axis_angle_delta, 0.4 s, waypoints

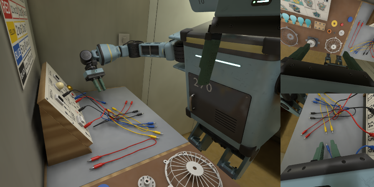R 412 -476 98, -24 61 -75, 93 37 -1, 22. L 398 220 369, 0 0 -100, 0 -100 0, 110. Base. Camera 621 319 441, -47 -79 -41, -87 48 7

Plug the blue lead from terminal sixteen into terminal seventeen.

right position: -0.2 -0.8 -7.2; rotation: 0.27 0.14 0.95 11.9
left position: 0.1 0.0 0.1
base: 0.0 0.0 0.0
